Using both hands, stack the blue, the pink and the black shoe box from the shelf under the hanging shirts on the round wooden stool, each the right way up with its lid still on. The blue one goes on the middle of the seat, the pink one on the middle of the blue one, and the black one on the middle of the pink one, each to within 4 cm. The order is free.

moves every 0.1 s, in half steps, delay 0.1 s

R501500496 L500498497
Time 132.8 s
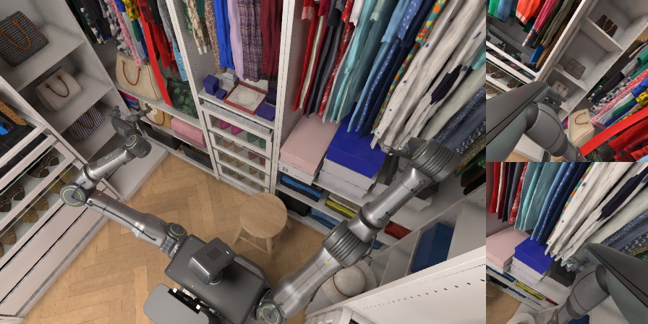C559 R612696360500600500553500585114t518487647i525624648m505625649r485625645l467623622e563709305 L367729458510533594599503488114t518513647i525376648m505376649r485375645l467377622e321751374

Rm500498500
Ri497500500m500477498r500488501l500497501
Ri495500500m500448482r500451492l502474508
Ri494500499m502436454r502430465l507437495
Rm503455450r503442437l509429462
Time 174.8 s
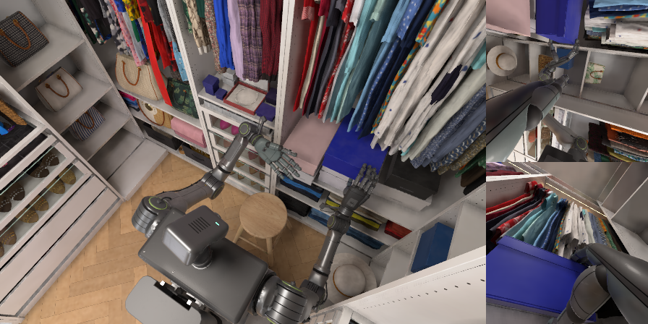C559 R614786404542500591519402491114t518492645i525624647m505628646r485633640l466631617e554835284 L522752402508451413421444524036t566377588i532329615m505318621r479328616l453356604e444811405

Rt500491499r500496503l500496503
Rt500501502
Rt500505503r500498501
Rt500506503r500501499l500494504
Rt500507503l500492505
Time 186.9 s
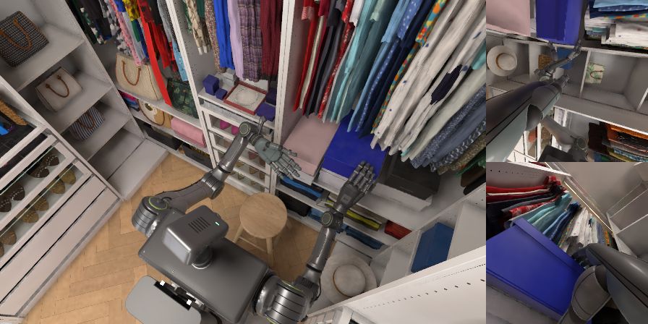C559 R614786404562503578504400501114t518477641i525634642m505635643r485636638l466632616e548837288 L522752402508451413421444524036t566377588i532329615m505318621r479328616l453356604e444811405

hold
hold
Ri500498501m500498501r500499501l500498501
Rt500503502i500495503m500495503r500495503l500495503 Ll500501500
Rt500504502l500495503
Rt500504503i500495503m500495503r500495503l500495504
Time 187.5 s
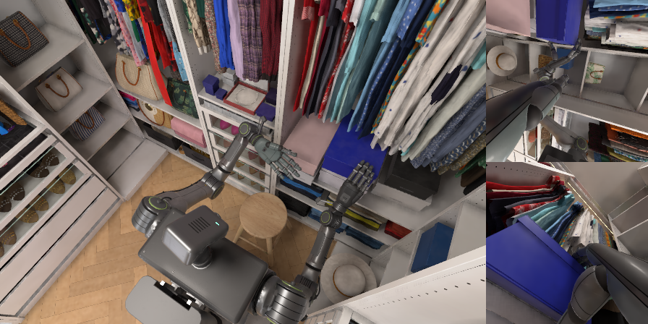C559 R615786405564503577502400502114t518477641i525632643m505633644r485634639l466630617e547837289 L522752402508451413421444524036t566377588i532329615m505318621r479328616l453356605e444811405

Rt500503502i500495503m500495503r500496503l500495504 Ll499496494
Rt500503502i500495503m500495503r500496503
Rt500505503i500499500m500495502r500495502l500495503
Rm500495501r500494501l500496502
Rt500505502i500499500m500495500r500494501
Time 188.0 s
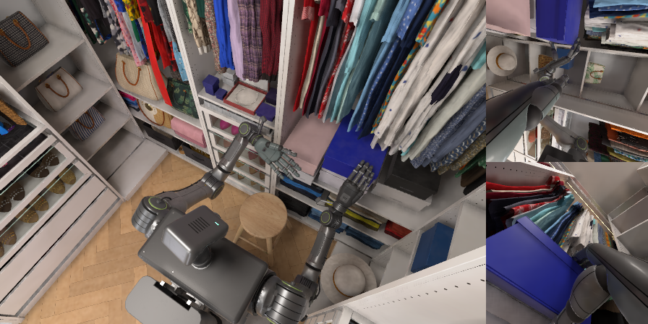C559 R614785404564503577502400502114t518483645i525629646m505625649r485627644l466623623e547837289 L522752402508451413420444524036t566377588i532329615m505318621r479328616l453357606e444811405

Rt500503501m500495500r500496500
Rm500495500r500495500l500501499
Rm500495500r500495500
Rm500495500r500495500l500502499
Rt500507502i500493503m500499500r500498500l500500501
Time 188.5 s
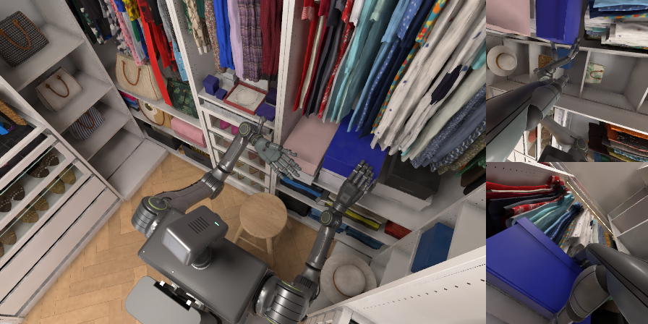C559 R614785405564503577502400502114t518483645i525629646m505617649r485617645l467620623e547837289 L522752402508451413420444524036t566377588i532329615m505318621r479328616l453357605e444811405

Rt501518504i500488504m500497500r500498500l500497502
Rt501530506i500483505m500494501r500496501l500495503
Rt501537505i499479505m500489500r500493501
Rt500534504m500488500
hold
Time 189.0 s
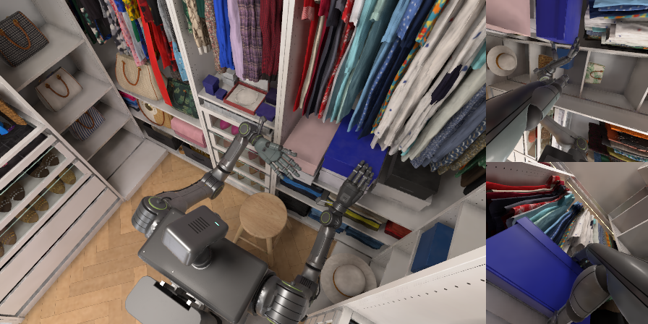C559 R614785405564503577502400502114t518490647i525625648m505617649r485617645l467617626e547837289 L522752402508451413421444524036t566377588i532329615m505318621r479328616l453357605e444811405

Rr500493501
Ri500483504
Rt500532504
Rr500493501
hold
hold
Rt499532504
Ri500484504
hold
hold
hold
hold
hold
Rt499531504
hold
hold
hold
hold
hold
hold
hold
Rm500488501
hold
Rr501492501
Ri500484504
hold
Rt498531504
hold
hold
hold
Rt499531504
hold
hold
hold
hold
Ri500485504r500492501
hold
hold
Rt499530504
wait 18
R497496495t499529504
R494494492499500502500
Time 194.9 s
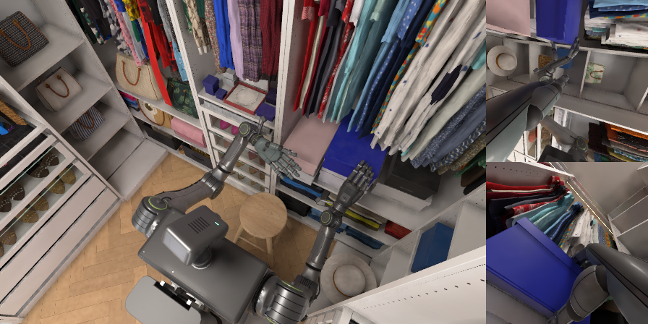C559 R615785405564503577502400502113t517490647i525625648m505616650r485616645l467617626e547837289 L522752402508451413420444524036t566377588i532329615m505318621r479328616l453356605e444811405

R493488486496502502500
R489486479495502503500i499485504
R480488456 L502502494
R471494430 L509508492
R469498411500502500500i500485504 L522516487
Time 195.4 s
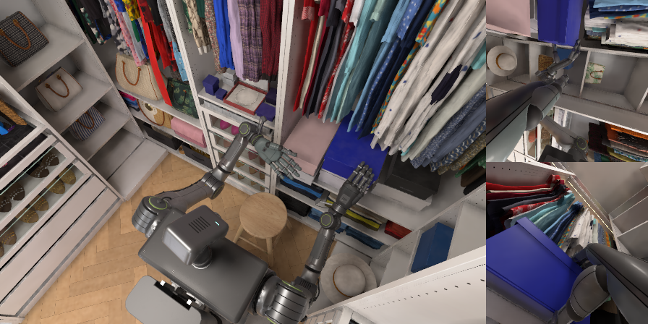C559 R612784399565506576504400504114t517489647i524625648m505616650r485616645l467617626e544838283 L523753401508451413421444524036t566377588i532329615m505318621r479328616l453356605e445811404

R471498406t498530504 L530522484
R474498405500502500500 L540530479
R474498405499502502500 L544532477
R471498406 L548534476
R471498406500502500500 L548530476500500500500
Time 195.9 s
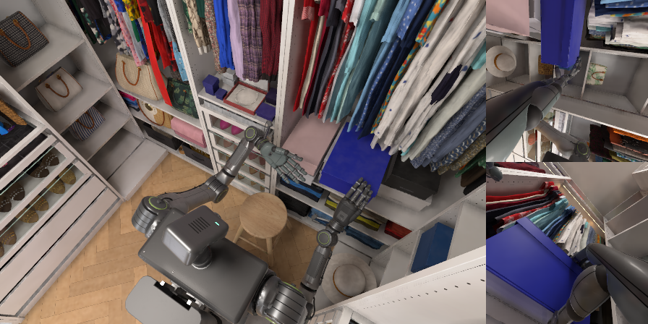C559 R606783379566506575504400504113t517489647i525624648m505616650r485616645l467617626e538841264 L531759398507451413420445525036t566377588i532329615m505318621r479328616l453356605e451812398

R468500409i500486504 L545528476
R467500413500500500500 L542524476
R467498423500498500500 L538518478
R467498434500496500500t499530504m501490500 L533512481
R471498451t499530504 L526506483
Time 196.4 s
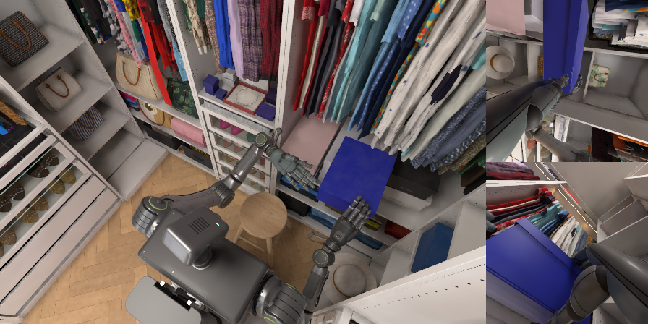C559 R600783359566505575504400504114t517489647i525625648m505616650r485615645l467617626e531840245 L541764393507451413420445525036t566377588i532329615m505318621r479328616l453356605e458812392

R476500463499496502500 L519504487
R484500478m500490500 L511500491
L507500495
L503498497
hold
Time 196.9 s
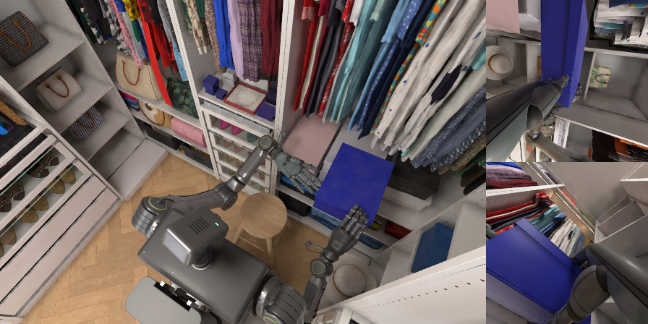C559 R596783353564505576504400504114t517488647i525625648m504615650r485615645l467617626e529839239 L545766391507451413421444525035t566377588i532329615m505318622r479328616l453356605e460811391

Ri500486503 Lm501498498
Lm501498497
Lm501497497
Rt500532505i500486504m501492501r500494501 Lm501497496
Rr500495501 Lm502497496
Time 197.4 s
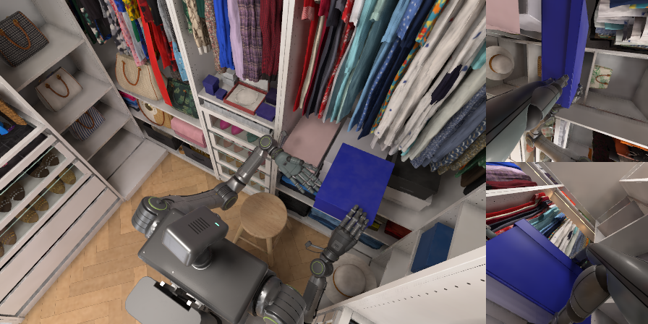C559 R596783353564505577504400504114t516487646i525625648m504614650r485614645l467617626e529839239 L545766391508451413421444524035t566377588i532329615m504319623r479328616l453356604e460811391

R497502500497500500500t501532505i499487503m501492500 Lm502497496
hold
Rr501495501
Lm502497497
Ri500488504 L498498499
Rr500496501
hold
R494502500
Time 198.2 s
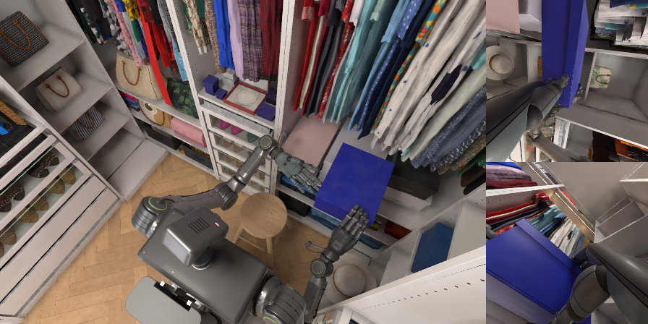C559 R597783353564505576504400504114t516487647i524624649m504615650r485615646l467617626e530839239 L545766390508451413421444524036t566377588i532329615m505317621r479328616l453356604e460811391

Rm501490500 Lm501497496
hold
Rt501531504 Lm501498497
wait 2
Rt501530504i500488503r501495501
Lm501499499l500501500
hold
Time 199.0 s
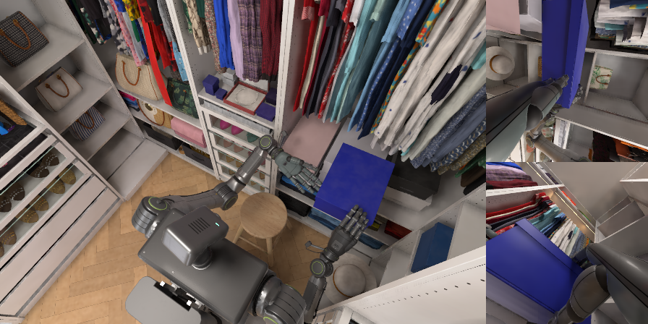C559 R597783353564505576504400504112t517489647i524623649m504616650r485616646l467617626e529839239 L545766391508452413421444524036t566377588i532329615m505316620r479328616l453356604e460811391

Rm500489500 Lm501500500
Rt502529504 Ll499495494
Lm501500500
Lm501500501
R493498496 L495496493
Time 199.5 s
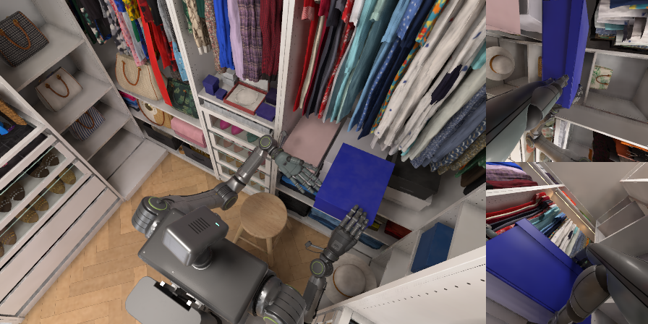C559 R597783353564506576504400504112t517489647i524623649m504616650r485616646l467617626e529839239 L546766391508452413421444524036t566377588i532329615m505316620r479328616l453356604e460811391

R485496484i500490503 L486494482500504497500l500501500
R472496468 L477494469500506497500
R457496449t501529504 L463494454498510499500
R446500440500502500500r500495501 L454498446498512499500l499496494
R445506444 L451502449497512497500m499501500
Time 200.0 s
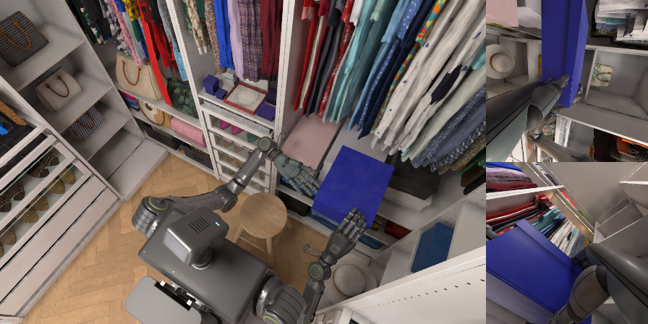C559 R592783347564506576504400504114t517489647i525625648m504616650r485616646l467617626e521837232 L541765385506452413422443526036t566377588i532329615m506316620r479328616l454359608e460815386

R449510455 L453508459498512496500m499501500
R454514468m501489500 L458510472498510499500m499501500
R460516476 L463512478498508499500m500499497
R465512480500498500500r500496500 L463512481500506497500m500498496
R465510482 L462514483500506497500m501497495
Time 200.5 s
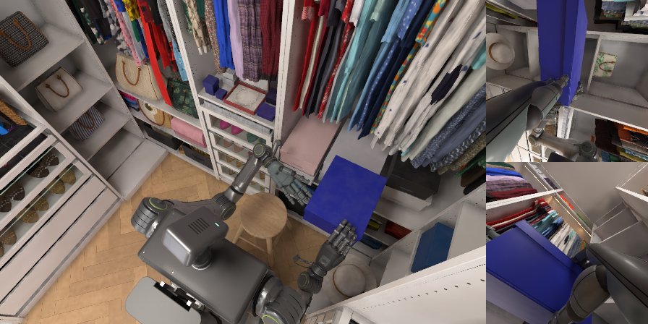C559 R583785338565506575504400505114t517489647i525625648m504616650r485616646l467617626e506836228 L533767378500451413423444531034t566377588i532329615m505320625r479328616l453357605e457819380

R465512485500496500500 L462512483m501497494
R464512487503494500500i499488503r500495501 L461514484500504500500
R464514490503492500500 L455516485m500498495
R460514491503490500500 L451518483m500500498
R456516493503488500500m501489501 L442518481501498498500m500501500
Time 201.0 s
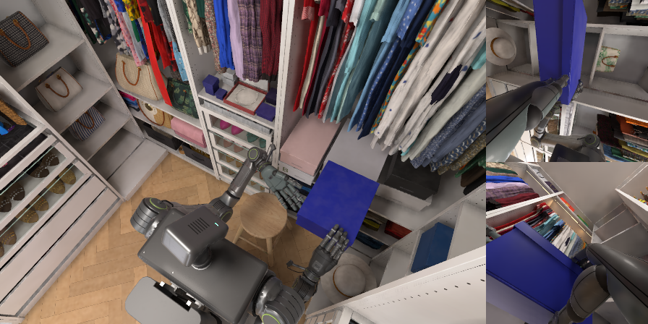C559 R575789335564507577504400506112t516489647i525623649m504616650r485616646l467617626e494833226 L525771374498451413424444533036t566377588i532329615m505318620r479328616l453357605e453823376

R450518496503484500500t503529504 L432518478501496498500m500500501
R446520501503478500500 L417520473500490500500m500502504
R441520507501472498500i499491503 L406522468498486499500m500500502
R438518513501466498500m501488500 L397520460498480499500
R438518520503462500500m501489500 L392518456500478497500m500499499
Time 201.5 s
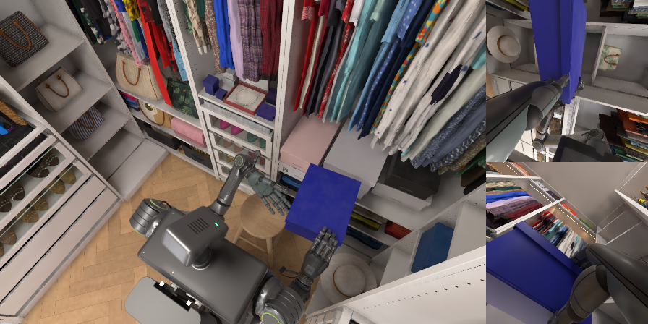C559 R563794335552507585503400506112t517490647i525624648m504616651r485616646l467617626e484829223 L507776368504451413422444527035t566377588i532329615m505318622r479328616l453357605e437834364

R442516527502458501500 L394516455501474498500
R445516532502456501500r500496500 L399518454500472500500
R449518537502454501500 L406520455498470499500m501500501
R452524540503454500500t501528504 L413524456498470499500
R454530547503454500500r500495501 L419532459500470497500
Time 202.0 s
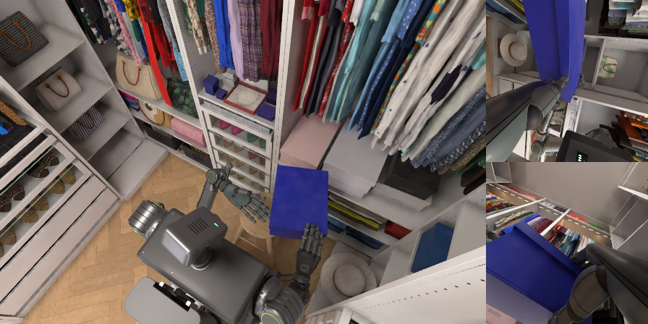C559 R549798343522507597501400507112t517490647i525625648m504615651r485616646l467617626e490831224 L486780359524452416418444509036t566377588i532329615m505317621r479328616l453357605e409843347

R454542550503456500500 L425544464498472499500
R455560554502460501500 L434562472498474499500i501501501m500500499
R457576552502464501500r500496500 L442578481500480500500
R463590548502472501500 L453594493501486498500
R470600537502482501500i499488503 L463602505i501500500
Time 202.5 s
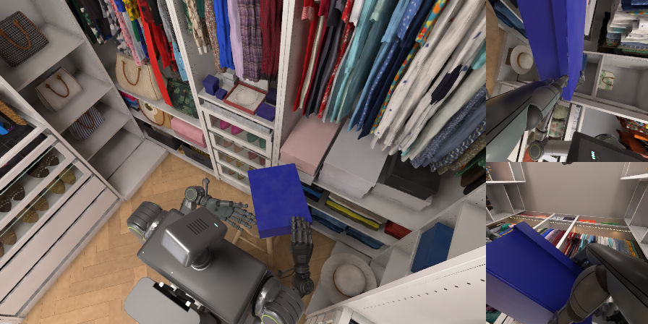C559 R538811354492506599499400506113t517490647i525625648m504615651r485616646l467617626e496837236 L472793353541452422418444492035t566377588i531330616m506318621r479328616l453357605e384841325

R478608528r501495501 L476610516500502500500
R483610520t501529504 L482610521500508500500
R488608514500502500500 L489610525500512500500
R492602509500506500500 L495604527500514500500i501499499
R495592503500508500500t502529504i499491503 L498592527502514501500
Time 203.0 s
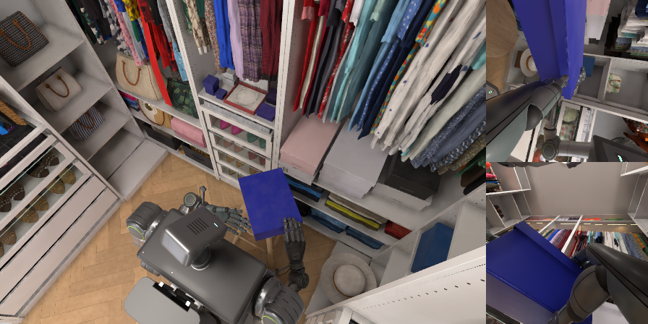C559 R533835360488506599499400505111t516490647i524622649m504615651r485616646l467617626e496839243 L467817357539451422417444494035t566377588i532330616m506318621r479328616l453357605e380840325

R496578502499508502500 L500576524503512500500
R497558500499506502500r500495500 L500558518503510500500
R498540499500504500500r500496500 L499542513501508498500
R498520499 L502522507
R500508497r500495501
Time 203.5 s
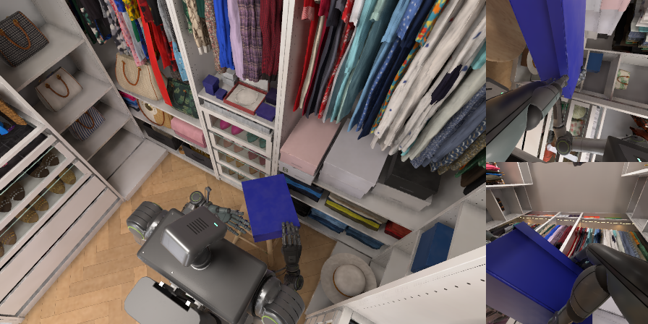C559 R533850360493506600499400506113t517490647i525625648m504615651r485616646l467617626e497839246 L466832362532451419417444501035t566377588i532329615m506318621r479328616l453357605e383841332

hold
R498498499
hold
R498498499r500496500 Li500499500
R498508499e497510503 L500508497e502510501
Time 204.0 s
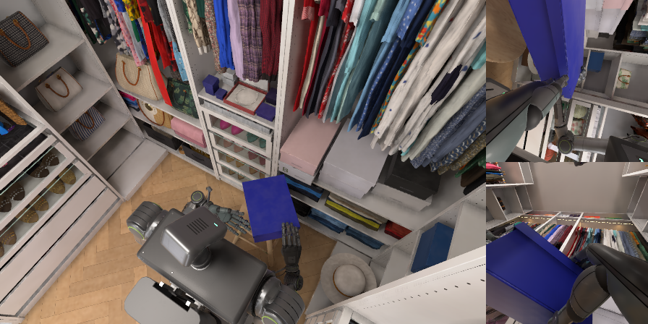C559 R533851360493507600499400507112t517490647i524625648m504615651r485616646l467617626e497839246 L466833362532452419417444501036t566377588i532329615m506318621r479328616l453357605e383841332

R498524499t503529504e497528503 L500526497e502528501
R498542499r500495501e497544503 L500544497500502500500i501499498e503544503
R500552500e499552504 L500552500i501499499e503552503
R498550499e497552503 L500548500i501499498e502552501
R498538499e496544502 L500538497i501500500e502544501
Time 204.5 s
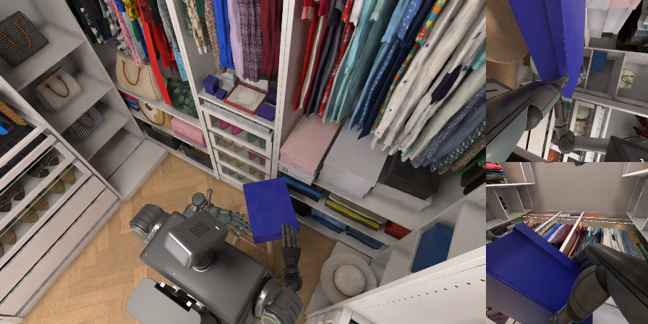C559 R533860360493507600499400507112t517490647i525624648m504615651r484616646l467617626e497848246 L466842362532452418417444501036t566377588i532328614m506318621r479328616l453357605e383850332

L500520497i500502501
Rt501529504r501496500 Li500502502
Li500500499
Li500499498
Li500499498
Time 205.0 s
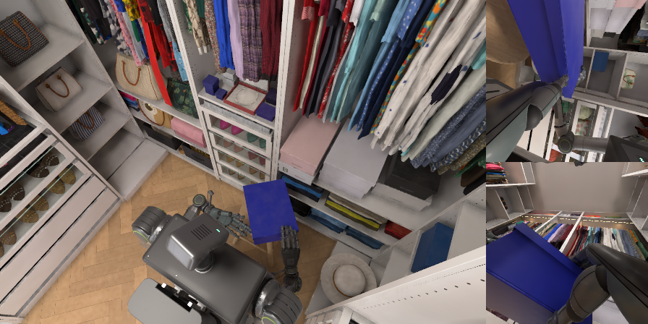C559 R533863360493507599499400507112t518490647i525624648m504615651r485616646l467617626e497851246 L466845362531452418417444501033t566377588i532335622m506318621r479328616l453356605e383853332

Rr500495501
hold
Li500493492
Rt500528504r500496500
hold
L500498497
Rr500495501 L504498490i500500499
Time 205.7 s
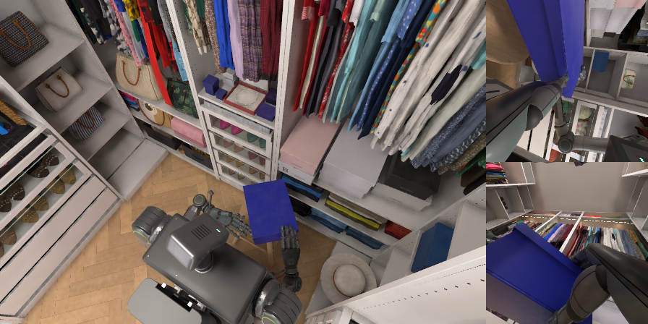C559 R533863360493507599499400507112t517490647i525624648m504615651r485616646l467617626e497851246 L466845362531452418417444501034t566377588i531331618m506318621r479328616l453356605e383853332

L507496483
L511496475i500500499
Rr500496500 L511496475i501496494
hold
Rt502529504 Li502494492
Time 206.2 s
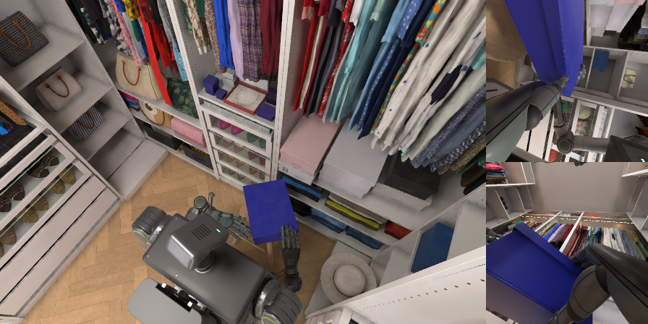C559 R533863360493507600499400507112t516490647i524624648m504615651r485616646l467617626e497851246 L468844358532452418417444501033t566377588i530335622m506318621r479328616l453356605e386853329

Rt504529504r501495501 L503498497i502494492
R498498499502502501500i499490503 Li502495492
Li502495492
Rt504529504i499489503 Li502495492
Rt504529504r500496500 Li502495492
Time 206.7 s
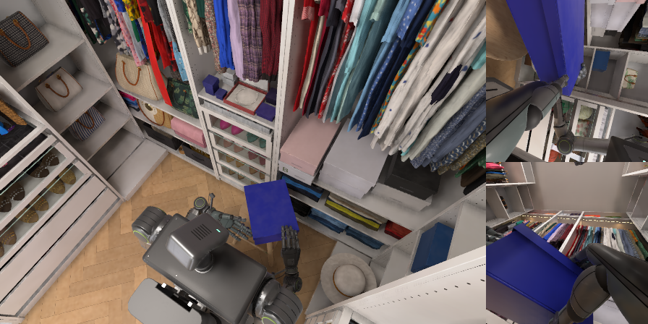C559 R533863360493507600499400507112t515490647i524625648m504615651r485616646l467617626e497851246 L468844358532452418418443501034t566377588i531332618m506318621r479328616l453356605e386853328

R497496500t505529505 Li503496492
Li503496491
Rr500495501 Li503496491
Ri499491503 Li502494490
Rt506530505 L501498498i501497496
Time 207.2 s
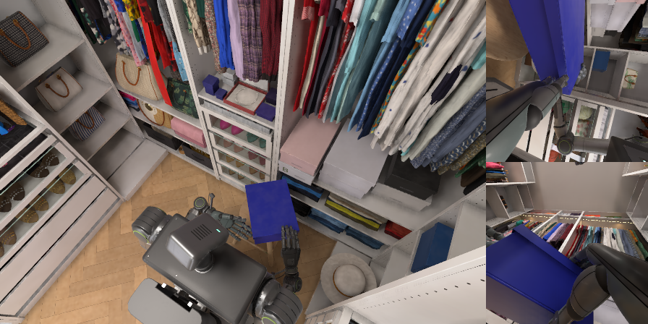C559 R533863360493507600499400507113t515488647i524623649m504615651r484616646l467617626e497851246 L468844358532452418418443501036t566377588i533328611m506318621r479328616l453356605e386853328

hold
Ri499490503m501490500r501496500 Li501500501
Li501499501
Li501499501
Li501499501
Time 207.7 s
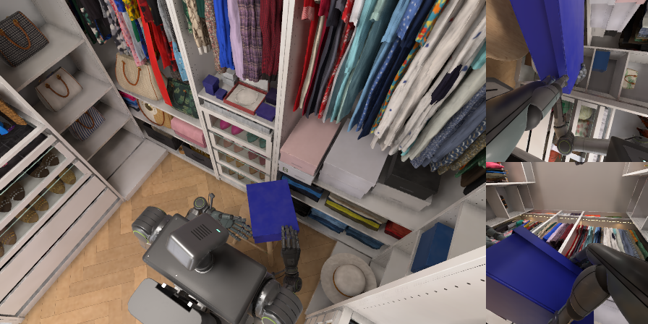C559 R533863360493507600499400507114t516488647i524624648m504615651r484616646l467617626e497851246 L468844358533452418418443500036t566377588i532327610m506318621r479328616l453356605e386853328

Rr500495501 Li501500501
Li501500501
Rt506530505 Li501500500
Rr501496500 Li501500500
hold
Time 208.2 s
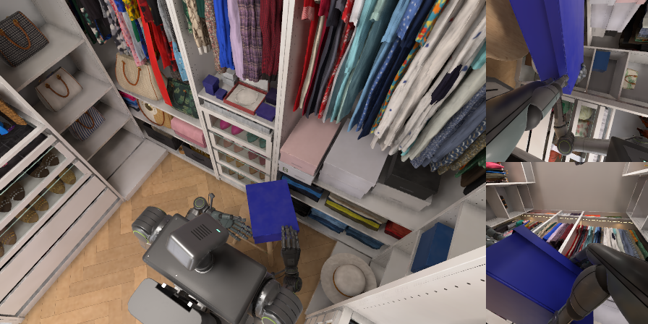C559 R533863360493507600499400507114t517488647i524624648m504615651r484615646l467617626e497851246 L468844358533452418418443500036t566377588i532329614m506318621r479328616l453356605e385853328

hold
Li501499500
Rt503531505
hold
Li501502501
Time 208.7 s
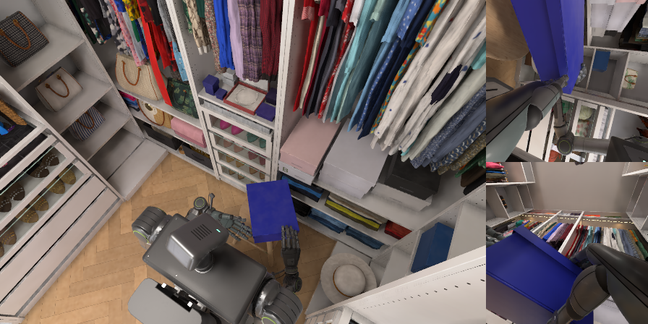C559 R533863360493507600499400507114t517488647i524624648m504615651r485615646l467617626e497851246 L468844358532452418418443501036t566377588i532329615m506318621r479328616l453356605e386853328

Rr500496501 Li501503502
Ri500490503 Li501501500
Rt502530504 Li502497497
Li502498498
R496504502504498501500t502530504 L500504500i502497497
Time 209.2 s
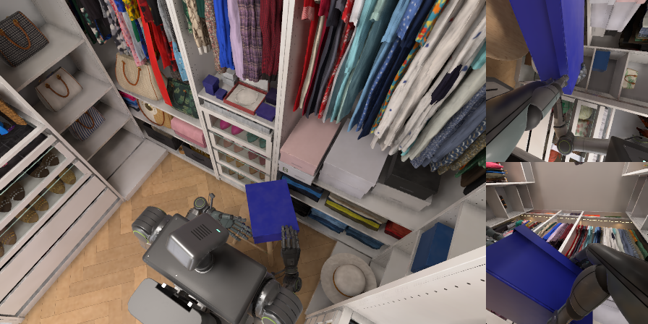C559 R533863360493507600499400507113t518489647i524624648m504615651r484616646l467617626e497851246 L468844358532452418418443501035t566377588i531330616m506318621r479328616l453356604e386853328

R493516505 L497516500501500498500i502498497
R488534511507496501500 L493534502504500498500
R486556517507496501500r501496500 L489554504507500498500
R484572518510494501500 L489570504508500499500
R486582517509494502500 L490580502508502499500i502499499
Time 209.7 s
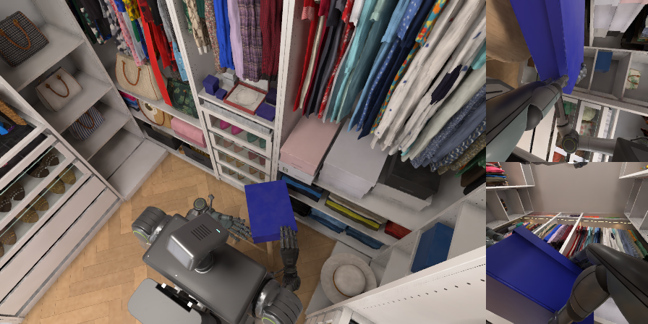C559 R531872363491503600499400503112t516490647i524624648m504615651r485616646l467617626e501853252 L466853358533455417418443498036t566377588i531329614m506318621r479328616l453356604e384853329

R488584514509494502500r500495501 L493582502507502501500
R488580511 L493578502506502500500i502500500
R491572508504498501500i500490503 L495570503504502498500i502499499
R492562506 L497562503
R495550506t504529504 L500550503501504498500
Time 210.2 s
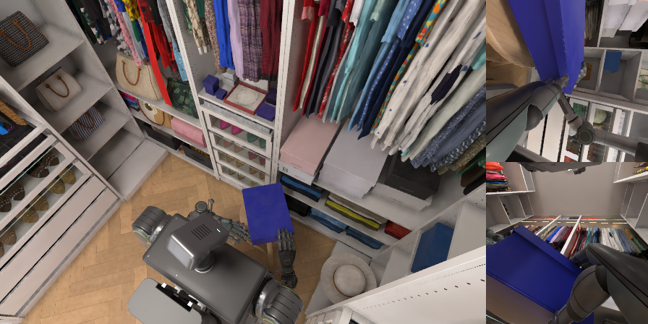C559 R529889365489499599500400499112t516490647i524624648m504615651r484616646l467617626e513855267 L465870359533458416418442497035t566377588i531329615m506318621r479328616l453356604e386853332

R496540505 L502540501l500501500
R496530502r501496500 L501532498
R494524500m500490499 L503524497i503499499
R496518499 L501518498l499495494
R496514502r500495501 L503514500
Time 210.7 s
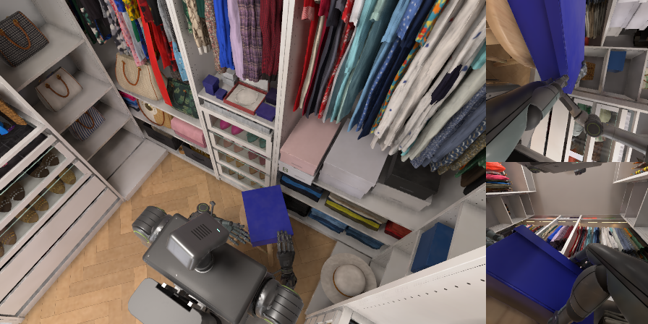C559 R529896365489499599500400499112t517490647i524625648m504615651r485616646l467617626e518855274 L464877359533458415419442498035t566377588i532330616m506318621r479328616l453359608e387854335

R496510502m501489500 L503510500
L503506500i501497497
Li501497496
Li500497496l500501500
Rt502528504 Li500496495
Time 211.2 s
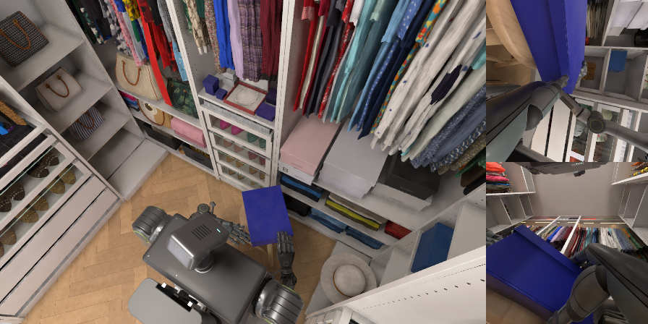C559 R529897365489498599500400498112t518490647i524625648m504616651r484616646l467617626e522854279 L464879359532458415418442498034t566377588i533331618m506318621r479328616l453356605e388854336

Ri501489503 Ll500501500
Rt502524504i501491503m500490500r501496500 L500498500l499495494
Rt501510502i500497501m500496500r500498500 L491494498i501496494
Rt501500500i500501500m501500500r500500501 L477488496i501496494l499495494
Rt500499500i499500500m500501500r500500501l500501500 L460480491i502496494
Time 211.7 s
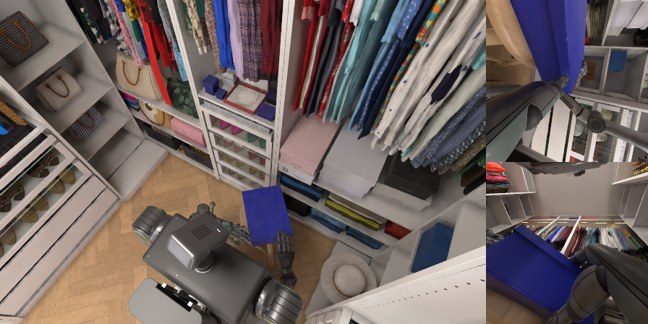C559 R529897365488498599500400498114t518489647i524626648m504616650r485617646l467617626e522854279 L464878359532458415418442498036t566377588i532329615m506318621r479328616l453356604e388854335

Ri500501499r500501500 L445474489i500498496l500501500
Rm500501500r500501500l500501499 L447476488i500498498
R500498497t500501500i500505497m500502500r500503500l500503498 L454480489l500497496
R499500486t500498499i500509495m500508499r500507498l500505497 L471486493l499495494
R497500470t500494497i501511493m500512496r500511495l500510494
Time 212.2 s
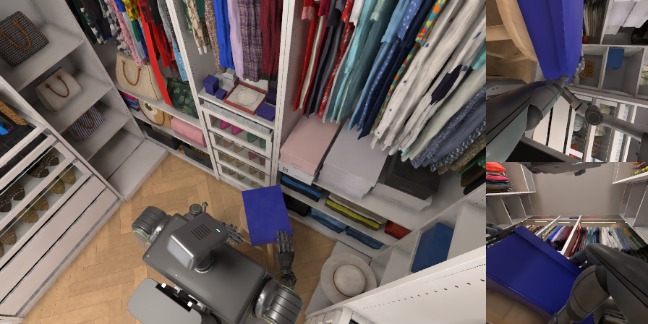C559 R529898365488499599500400499114t517484646i524628647m504620650r484621646l468616626e521854278 L453874357532458415418442498036t566377588i532327613m506318621r479328616l453357606e377852331

R494498449t500491495i501510492m500511495r500511495l500510494 L496496499i500501501
R490494438t500496497i501504496r501508496
R481478446t500500499i501500500m501503498l499506497 Li500501501l500501500
R471460466t503502501i500497503l499505497 Li500501501
R462444485i500496503l499504497 Ll500501500
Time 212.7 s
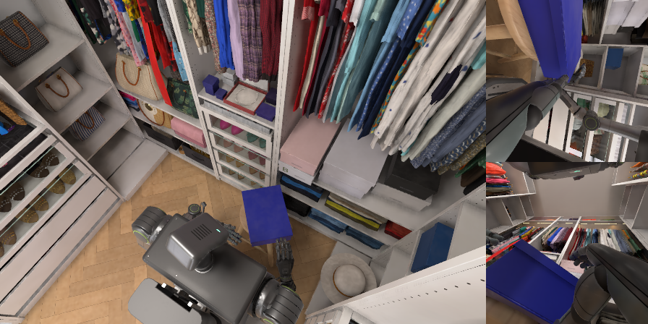C559 R527896355488499599500400499114t518479642i525636642m505631645r485632641l468624622e516855267 L452873357532458415418443498036t566377588i532328614m506318621r479328616l453358606e377852331

R461440495i500497502l499505496 Ll499495494
R467448508t498500500i500498501
R477468523l499503498
R485484535
R487494542
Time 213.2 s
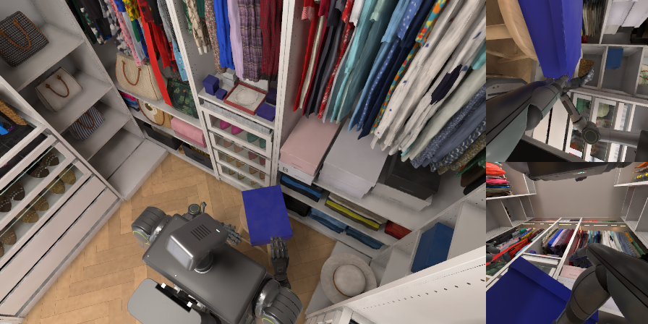C559 R519885358488499599500400499114t518479643i525632644m505632645r485632640l467630617e501853258 L452873357532458415418443498035t566377588i532329615m506318621r479328616l453356604e377852331

R490498542 Ll500501500
R491500540t500501500
R494498532 Ll500501500
R497498519 Ll499495494
hold
